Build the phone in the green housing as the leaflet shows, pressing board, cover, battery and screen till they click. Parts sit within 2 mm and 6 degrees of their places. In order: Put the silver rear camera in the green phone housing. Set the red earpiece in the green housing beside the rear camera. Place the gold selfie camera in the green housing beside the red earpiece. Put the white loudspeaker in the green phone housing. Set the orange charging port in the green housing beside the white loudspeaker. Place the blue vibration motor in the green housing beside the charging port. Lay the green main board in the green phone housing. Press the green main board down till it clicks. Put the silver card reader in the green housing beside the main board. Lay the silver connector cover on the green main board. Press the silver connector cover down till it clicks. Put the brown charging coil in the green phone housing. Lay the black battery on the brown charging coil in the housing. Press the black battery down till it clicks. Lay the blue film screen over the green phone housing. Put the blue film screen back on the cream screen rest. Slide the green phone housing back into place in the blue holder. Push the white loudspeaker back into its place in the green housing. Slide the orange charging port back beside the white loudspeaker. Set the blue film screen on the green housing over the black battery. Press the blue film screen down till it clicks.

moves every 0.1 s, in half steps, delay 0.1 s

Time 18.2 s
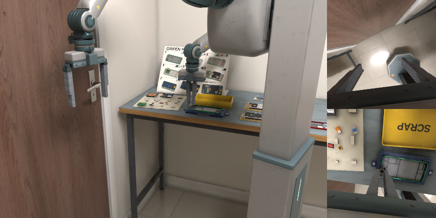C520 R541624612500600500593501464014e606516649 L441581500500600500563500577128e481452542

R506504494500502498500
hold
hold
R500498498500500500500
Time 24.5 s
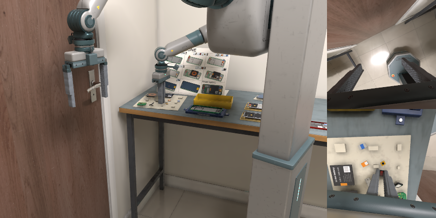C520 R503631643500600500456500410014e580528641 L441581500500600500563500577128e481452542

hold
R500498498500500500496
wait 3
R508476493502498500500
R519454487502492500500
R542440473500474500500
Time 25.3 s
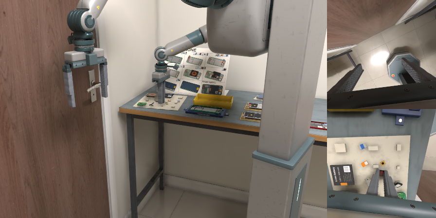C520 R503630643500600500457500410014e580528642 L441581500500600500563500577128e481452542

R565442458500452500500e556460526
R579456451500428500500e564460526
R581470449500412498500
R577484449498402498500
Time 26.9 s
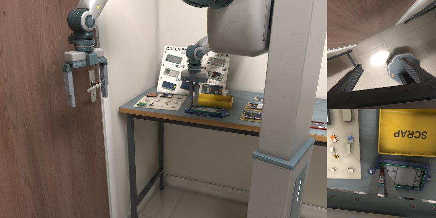C520 R545626618500600500593500462014e611516649 L441581500500600500563500577128e481452542

hold
hold
R502500498
R502502498
R502502498502500500500
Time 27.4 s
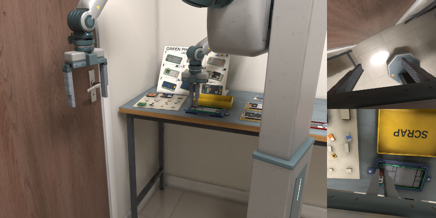C520 R545627618500600499593500463014e612517648 L441581500500600500563500577128e481452542

hold
hold
hold
R500498498500500500510
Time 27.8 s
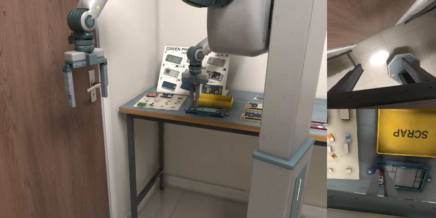C520 R545627618500600500593500463014e612517648 L441581500500600500563500577128e481452542

R500498498500500500507
hold
hold
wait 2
R492478503500498500500
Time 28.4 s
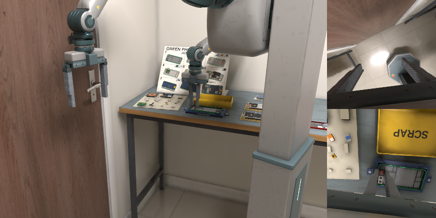C520 R545627618500600500593500463021e612517648 L441581500500600500563500577128e481452542

R481462509500494500500
R448456529500480500500
R417464549500462500500e432474508
R390476565500438500500e404476506
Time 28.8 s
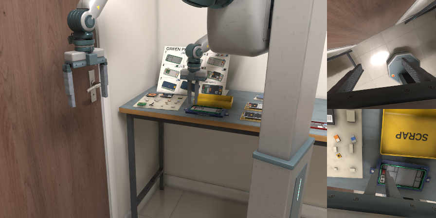C520 R543624619500600500593500464021e610515649 L441581500500600500563500577128e481452542

R377488574500420500500e392482501
R375500576502418500500e389488495
R380510572502428500500
R405522556502452502500
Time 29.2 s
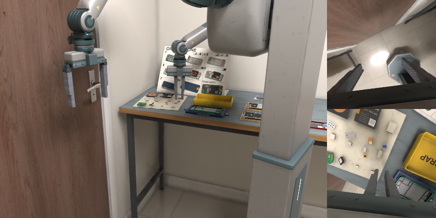C520 R524621631501600499600499503021e595512650 L441581500500600500563500577128e481452542

R434532538502474502500
R465528520
hold
hold
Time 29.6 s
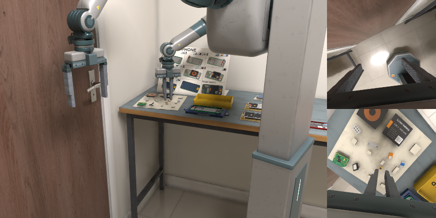C520 R511626639501600500597500524021e583514647 L441581500500600500563500577128e481452542

hold
R500498498500500500500
hold
R500498498
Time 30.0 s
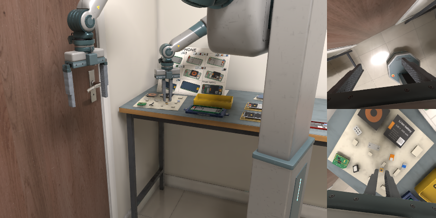C520 R510627639500600500597500524021e583514647 L441581500500600500563500577128e481452542

R500498498
R500506498
R500520498500504500500
R500526498
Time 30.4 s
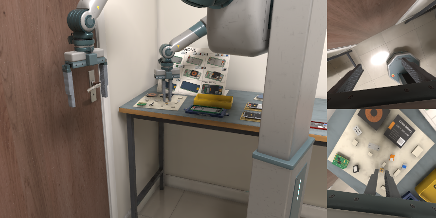C520 R510627639500600500597500524021e583515647 L441581500500600500563500577128e481452542

R500524498
R500516498
hold
hold
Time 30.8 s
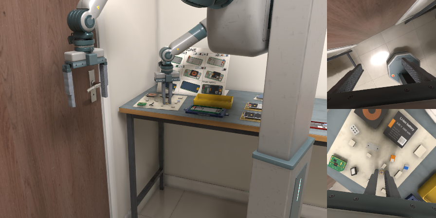C520 R510631639500600500597500522021e581517646 L441581500500600500563500577128e481452542

hold
R502498496500500500489
hold
hold
R500496498
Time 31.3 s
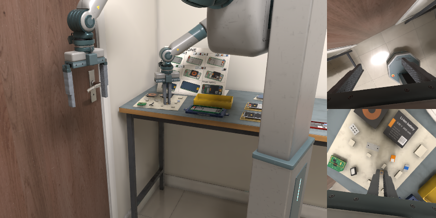C520 R510632639500600500597500522012e581518646 L441581500500600500563500577128e481452542

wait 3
R508476493
R517456489502496500500
R547442477502480500500
R574442463500460500500
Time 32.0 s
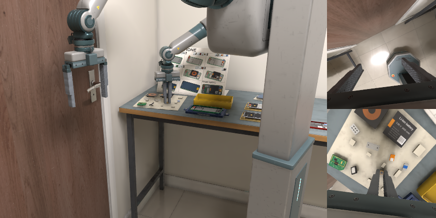C520 R511629639500600500597500523012e583516646 L441581500500600500563500577128e481452542

R593454454500436500500
R597468452500416500500e569466516
R597484452500404500500e565470512
R593494452500402500500
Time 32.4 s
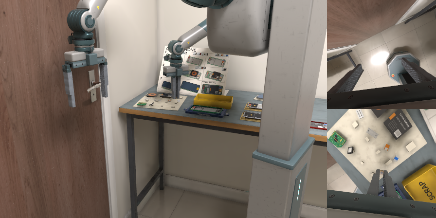C520 R524621633500600501587500550012e595510650 L441581500500600500563500577128e481452542

R599504447498408498500
R601514447498418498500
R587526454500442498500
R566536466
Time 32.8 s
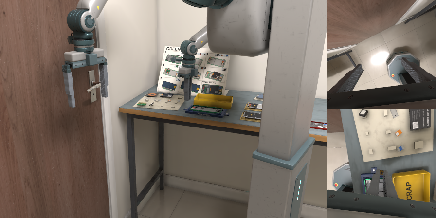C520 R537621627499600500555500584012e605506651 L441581500500600500563500577128e481452542

R539528477500486500500
R519518489
hold
hold
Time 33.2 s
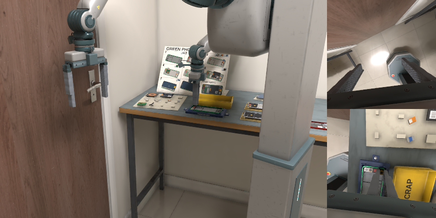C520 R548626622499600500537500593012e610509651 L441581500500600500563500577128e481452542

hold
hold
R500500498
R500502498
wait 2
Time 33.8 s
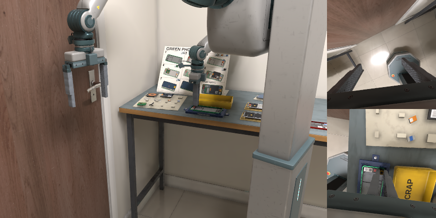C520 R548627622500600500537500593012e610509651 L441581500500600500563500577128e481452542

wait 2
R500496496
hold
R500496496500502498500
R500496498
hold
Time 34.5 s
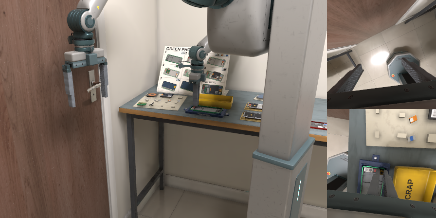C520 R548627622500600500537500593012e610509650 L441581500500600500563500577128e481452542

R500498498500500500500
hold
hold
R502498498500500500508
hold
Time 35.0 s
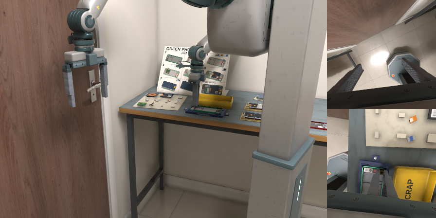C520 R547627622500600500537500593012e609509651 L441581500500600500563500577128e481452542

hold
hold
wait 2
R492480499
R480464501500502500509
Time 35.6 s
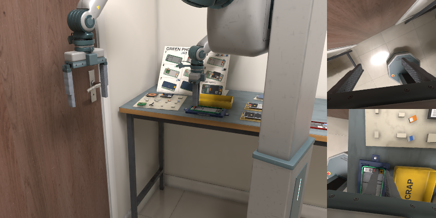C520 R548627622500600500537500593020e610509651 L441581500500600500563500577128e481452542

R452458509500508500500e464480504
R423466517502514500506e440486504
R389478525502526500500e410496500
R366486529500538500500e389506493
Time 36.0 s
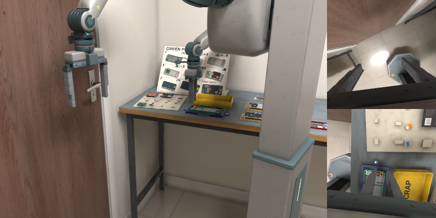C520 R542622623500600500541500591031e606506651 L441581500500600500563500577128e481452542

R352492532500546500500
R348494534500550500500
R348496534502552500500
R350498532502550502500
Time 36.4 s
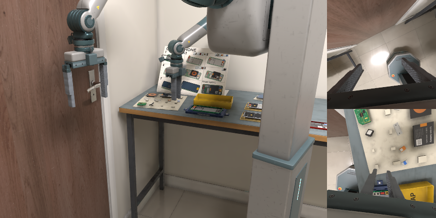C520 R519621629501600500560500580031e588508649 L441581500500600500563500577128e481452542

R360500529502542502500
R374504528502532502500
R403516520502520502500
R435526514
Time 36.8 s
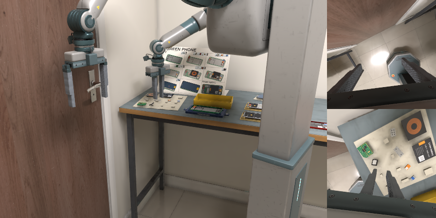C520 R496621634501600500578500563031e570512644 L441581500500600500563500577128e481452542

R466522506
R484512503
hold
R500500498
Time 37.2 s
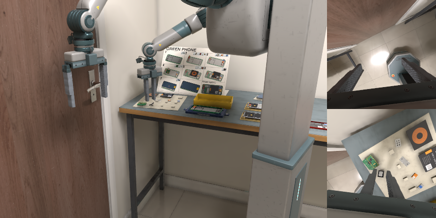C520 R488625636501600500581499559031e562515640 L441581500500600500563500577128e481452542

hold
R502498496500500500500
R502508498
R502526498
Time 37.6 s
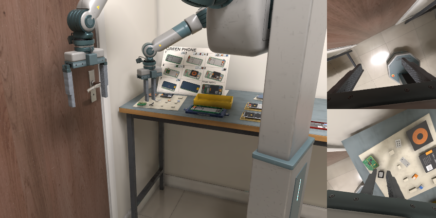C520 R487625636500600500581500559031e562516639 L441581500500600500563500577128e481452542

R502536498
R502532498
R500518498
R500508498
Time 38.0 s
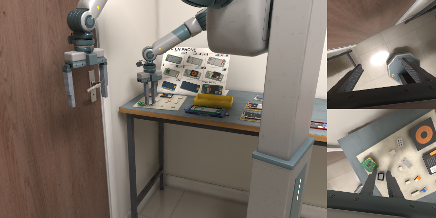C520 R487630636500600500581500559031e561519638 L441581500500600500563500577128e481452542

R502504498
hold
hold
R502504498500500500484
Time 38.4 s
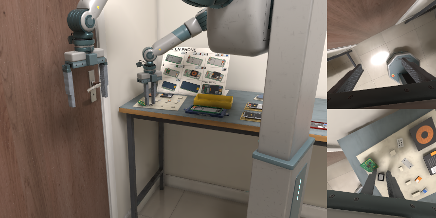C520 R487630636500600500581500559031e561519638 L441581500500600500563500577128e481452542

hold
hold
hold
R504504500500502500494
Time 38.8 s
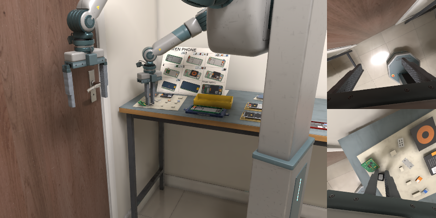C520 R487630636500600500581500559020e561519638 L441581499500600500563500577128e481452542

hold
hold
R505502514502500498500
R506502528
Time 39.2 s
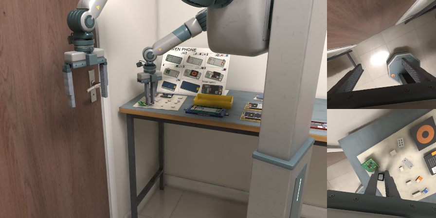C520 R487630636499600499581501559020e561519638 L441581499500600500563500577128e481452542

R504502538
R502500536
R502500526
R501502518502502500510
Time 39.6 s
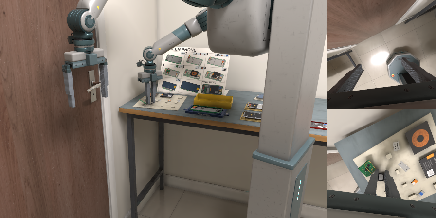C520 R488630641500600500581500559020e561520638 L441581499500600500563500577128e481452542

R501500508502500500508
hold
hold
hold
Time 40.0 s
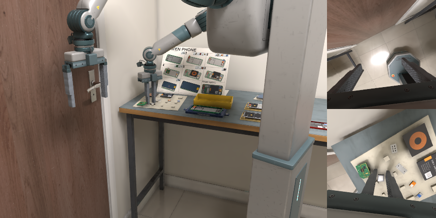C520 R488631642501600500581500559028e561520638 L441581500500600500563500577128e481452542

hold
hold
hold
hold
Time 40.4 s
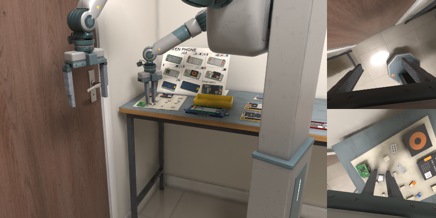C520 R488631642500600500581500559028e561520638 L441581500500600500563500577128e481452542

R509500487500490502500
R515500479500480502500
R517500479500480500500
hold
hold
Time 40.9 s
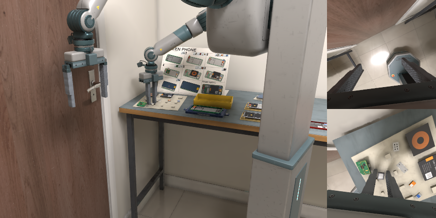C520 R489631641500600500577500564028e563519639 L441581500500600500563500577128e481452542

hold
hold
R500498496500500500489
hold
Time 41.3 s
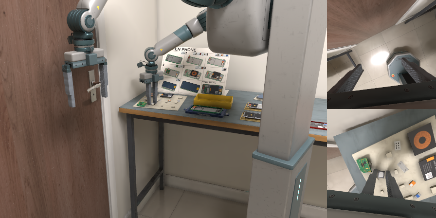C520 R490631640500600500575500567028e563519639 L441581500500600500563500577128e481452542

hold
hold
R502498498
R502498498500500500496
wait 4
R502498498
hold
hold
R510478493
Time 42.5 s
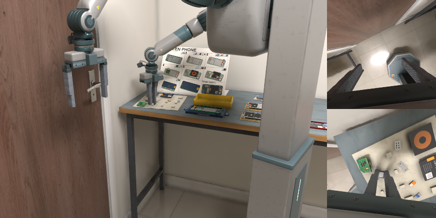C520 R490631640500600500575500567020e563519639 L441581500500600500563500577128e481452542

R519458489502504500500e515468517
R545442477502512500500
R574442463500522500500
R607454447498536500500
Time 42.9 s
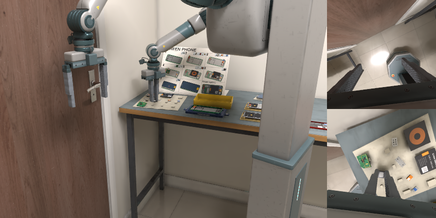C520 R492627638500600501576500565020e566515641 L441581500500600500563500577128e481452542

R630470433498548500500
R646484426498558498500
R651492422498564498500
R653496422498566498500
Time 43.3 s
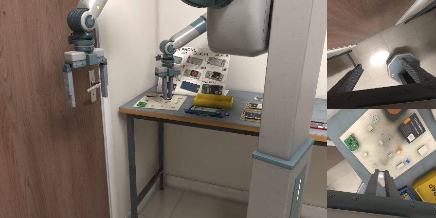C520 R514621628500600501591500542020e583510648 L441581500500600500563500577128e481452542

R653498422498568500500e619508508
R651496422500568500500
R653498422500568498500
R651498422500566498500
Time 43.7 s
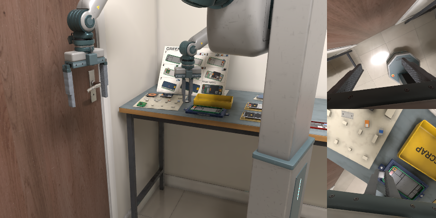C520 R538621617499600500600501506020e603512650 L441581500500600500563500577128e481452542

R649500424498564498500
R640506429498554500500
R626514436500544500500e593512480
R597526450500530500500
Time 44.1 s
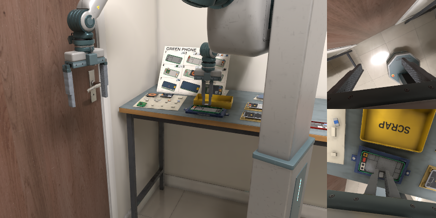C520 R562621605500600500596500473020e622515648 L441581500500600500563500577128e481452542

R566534464
R535528478
R515516489
hold
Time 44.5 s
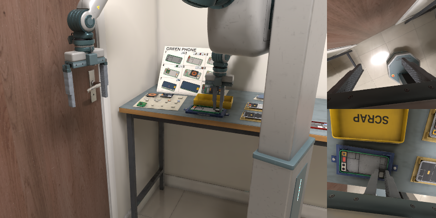C520 R573626600500600500593500463020e631517645 L441581500500600500563500577128e481452542

hold
hold
R500500498
R500502498
hold
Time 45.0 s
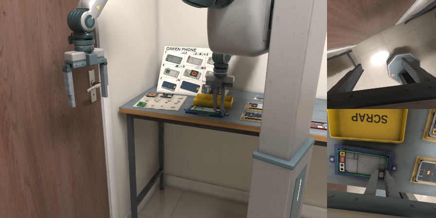C520 R573627600500600500593500463020e631517645 L441581500500600500563500577128e481452542

R500502498
hold
hold
hold
R500496498
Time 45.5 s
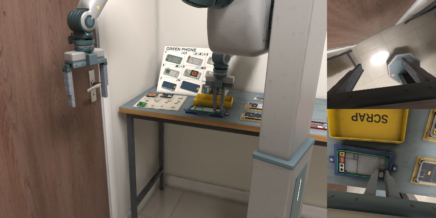C520 R573627600500600500593500463020e631518645 L441581500500600500563500577128e481452542

hold
hold
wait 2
R500498498502502500510
R500498498502502500507
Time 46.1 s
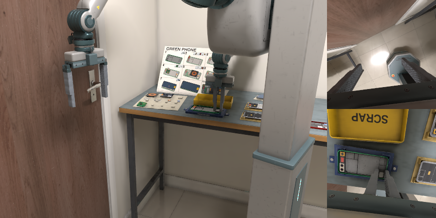C520 R573627600500600500593500463020e631518645 L441581500500600500563500577128e481452542

hold
R500498496500500500500
hold
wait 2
R494480504500498500500
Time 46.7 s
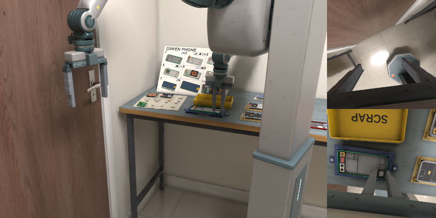C520 R573627600500600500593500462027e631518645 L441581500500600500563500577128e481452542

R485464513500496500496
R460458535500492500500
R434466558500486500500
R409478582500478500500e439472520
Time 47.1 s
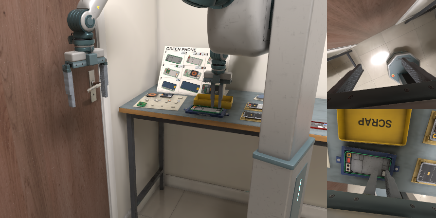C520 R571623602500600500593500464023e631515646 L441581500500600500563500577128e481452542

R390488597500468500500e423470523
R381492608500462500500
R377494610500460500500
R377496612502460500500
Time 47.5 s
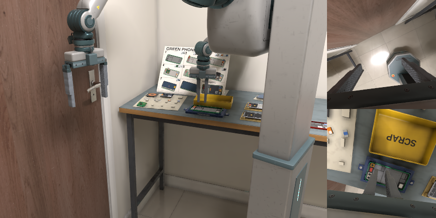C520 R552621619500600500598500482023e621511649 L441581500500600500563500577128e481452542

R377496612502460502500
R377496610502460502500
R379498608500460502500e392498499
R386504602502466502500
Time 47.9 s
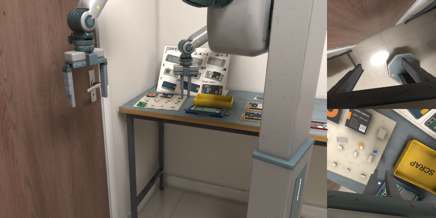C520 R532621637500600500600500504023e606510650 L441581500500600500563500577128e481452542

R396512593502472502500
R422524569502482502500
R447532546
R473526524
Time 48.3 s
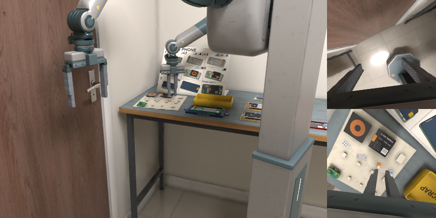C520 R516624651500600499598500518023e590511649 L441581500500600500563500577128e481452542

R491516509
hold
R500500498
hold
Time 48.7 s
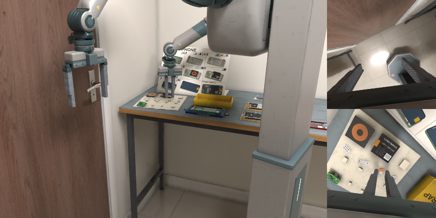C520 R514627654500600500598500519023e587513648 L441581500500600500563500577128e481452542

hold
hold
R500512496
R500524496500502500500
R500528496
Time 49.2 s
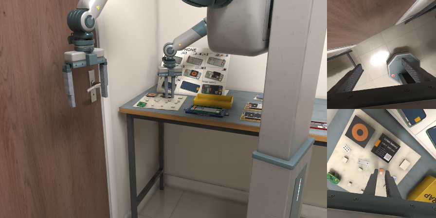C520 R514628654500600500598500519023e586514648 L441581500500600500563500577128e481452542

R500520498
R500510498
hold
hold
